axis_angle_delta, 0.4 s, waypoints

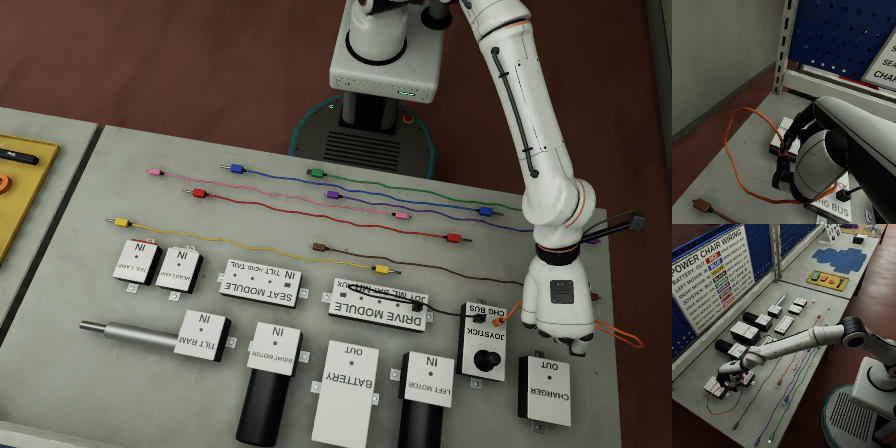R 764 475 977, 1 40 -92, 100 5 3, 1, tips 23 49 155, 27 79 157, 9 64 89, -14 61 79, -31 59 72. Base. Camera 968 47 1790, -37 -6 -93, -18 98 1

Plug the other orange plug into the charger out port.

position: 8.5 0.1 -1.6; rotation: 0.96 -0.09 -0.25 9.9; gripper: 0.0; thumb: 0.5 1.8 -0.8; index: 0.2 -1.6 -0.9; middle: 0.0 0.0 0.0; ring: 0.0 0.0 0.0; little: 0.1 -0.1 0.0
base: 0.0 0.0 0.0
